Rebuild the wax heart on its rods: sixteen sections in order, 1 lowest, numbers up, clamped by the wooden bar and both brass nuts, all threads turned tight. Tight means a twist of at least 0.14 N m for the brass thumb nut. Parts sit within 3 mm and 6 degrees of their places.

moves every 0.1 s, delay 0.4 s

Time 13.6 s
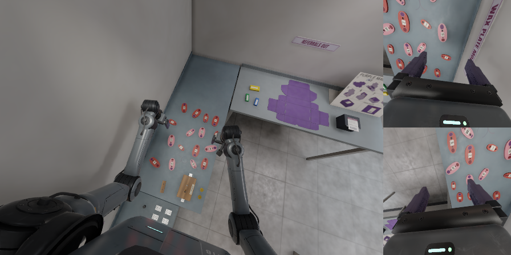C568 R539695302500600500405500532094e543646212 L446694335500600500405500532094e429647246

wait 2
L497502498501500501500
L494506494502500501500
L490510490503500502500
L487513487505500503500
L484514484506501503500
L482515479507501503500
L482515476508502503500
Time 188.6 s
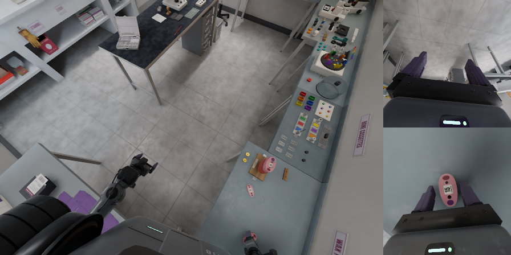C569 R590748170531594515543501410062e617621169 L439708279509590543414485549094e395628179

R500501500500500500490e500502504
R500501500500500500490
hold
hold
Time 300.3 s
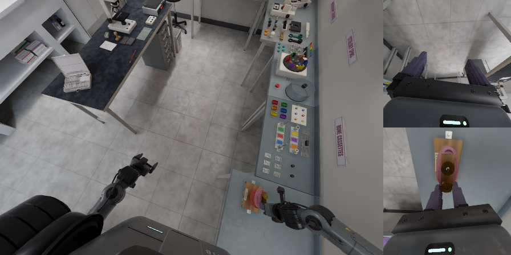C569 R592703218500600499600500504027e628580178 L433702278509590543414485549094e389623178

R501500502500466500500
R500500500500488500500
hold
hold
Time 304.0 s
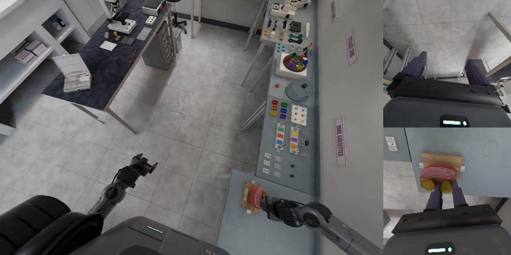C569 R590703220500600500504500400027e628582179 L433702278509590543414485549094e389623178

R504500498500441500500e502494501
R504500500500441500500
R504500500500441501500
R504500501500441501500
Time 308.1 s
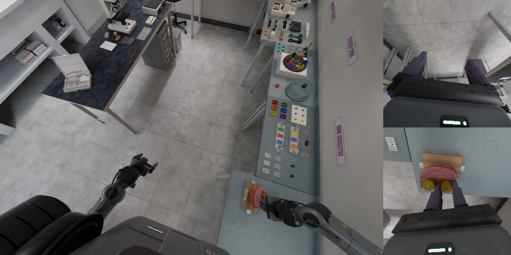C569 R590703221500600500504500400027e628582180 L433702278509590543414485549094e389623178

R504500498500441500500e501496500
R504500499500441500500e501496501
R504499502500440501500e501497499
R504500501500441501500e500498500
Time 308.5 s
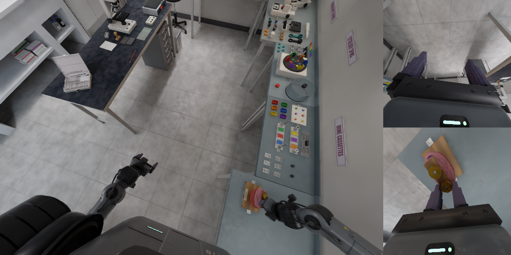C569 R591703219500600499581500441027e628581178 L433702278509590543414485549094e389623178

R504500502500441500500
R503500503500441500500
R502500503500445500473
R501500502500466500500
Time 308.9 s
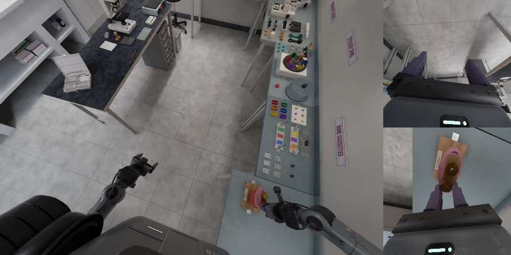C569 R593703218500600499596500526027e628580178 L433702278509590543414485549094e389623178

R501500501500488500500
hold
hold
hold
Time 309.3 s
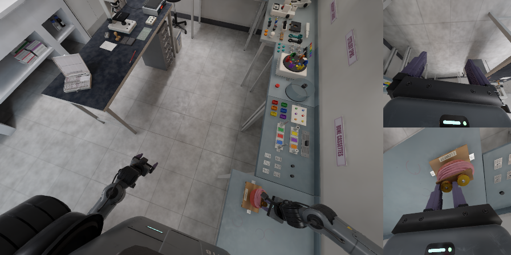C569 R594703220500600499542500591027e628580179 L433703278509590543414485549094e390623178

R500500499500504500500
R499500498500525500500
R498500497500547500500
R497500497500557500500
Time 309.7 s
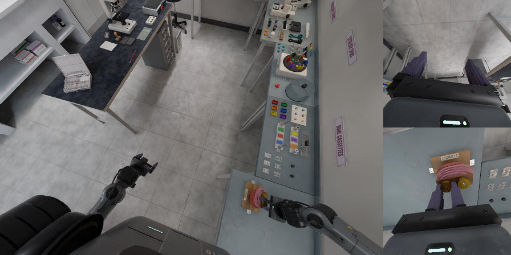C569 R594703220500600499532500595022e628580179 L433703278509590543414485549094e390623178

R496500497500559500500
R496500498500559500500
R496500499500559500500e501499502
R496500500500559500500
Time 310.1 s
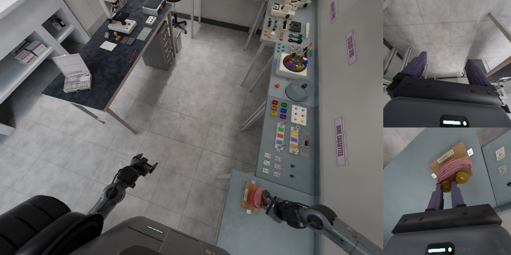C569 R594703219500600500572500569022e628580178 L433703278509590543414485549094e390623178

R496500501500559500500
R496500502500559500500
R497500503500559500500
R498500503500559500500
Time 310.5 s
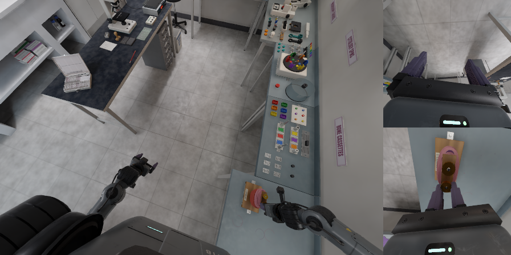C569 R592703218500600500599500487022e628580178 L433703278509590543414485549094e389623178

R499500504500559500500
R500500504499559500500
R500500504499555500510e500502506
R500500502500535500505e500500504
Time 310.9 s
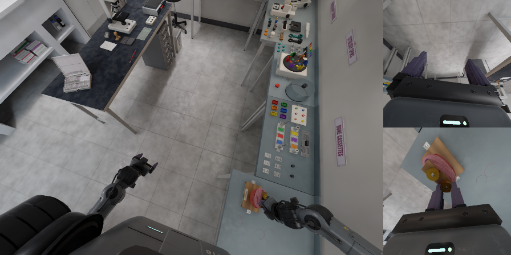C569 R591703219500600500552500414022e628581179 L433702278509590543414485549094e389623178

hold
hold
R500500500500496500500
R500500499500475500500
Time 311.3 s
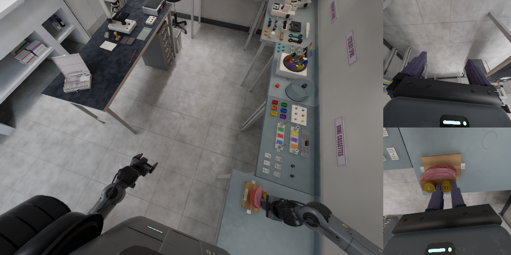C569 R590703221500600500472500404022e628582180 L433702278509590543414485549094e389623178

R500500497500453500500
R501500495500443500500
R501500496500441500500
R502500497500441500500
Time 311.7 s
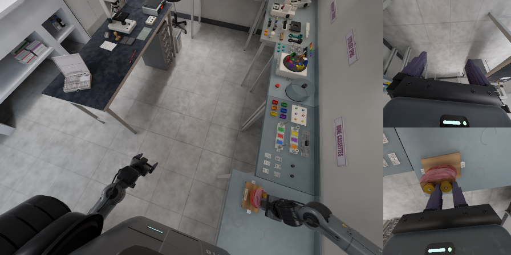C569 R590703221500600500475500403027e628582180 L433702278509590543414485549094e389623178

R503500497500441500500
R504499497500441500500e501495500
R504499498500441500500
R504500500500441500500
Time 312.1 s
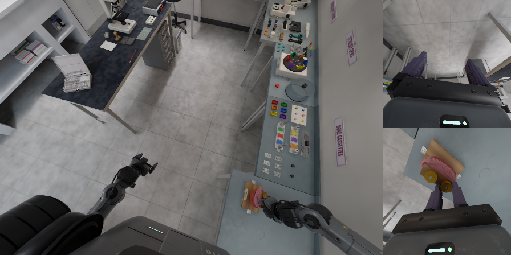C569 R591703219500600500557500418027e628581179 L433702278509590543414485549094e389623178

R504500500500441500500
R504500501500441501500
R504500502500441501500
R503500503500441500500
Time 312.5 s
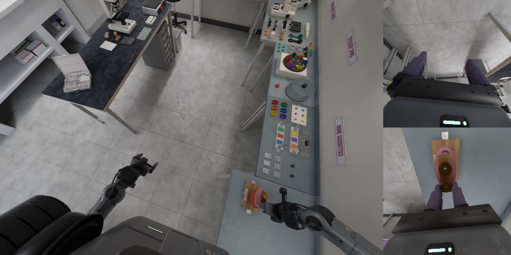C569 R592703218500600499600500493027e628580179 L433702278509590543414485549094e389623178

R502500504500445500473
R501500503500465500500
hold
hold
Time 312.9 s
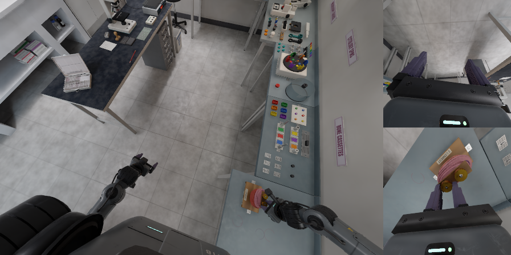C569 R594703219500600499568500573027e628579178 L433702278509590543414485549094e389623178

R500500500500500500500
hold
hold
hold
